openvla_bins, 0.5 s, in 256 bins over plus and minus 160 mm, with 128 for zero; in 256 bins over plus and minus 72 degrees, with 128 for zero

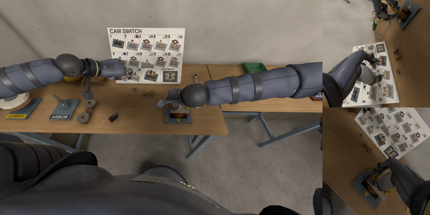R 55 -5 548, -1 56 83, -29 -79 53, 12, tips 14 34 124, 25 60 125, 5 60 125, -10 43 56, -22 42 51. L -183 -148 560, 4 -2 100, -97 23 4, 29, tips 15 -24 125, 24 -68 125, 7 -69 125, -10 -40 66, -21 -39 59. Head 14 56. Camera 1394, 0 -56 -83

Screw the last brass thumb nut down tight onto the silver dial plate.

127 127 128 128 173 195 0 128 128 128 128 128 128 128 128 128 128 128 128 128 128 128 128 128 128 128 128 128 78 128 128 128 128 128 128 128 128 128 128 128 128 128 128 128 128 128
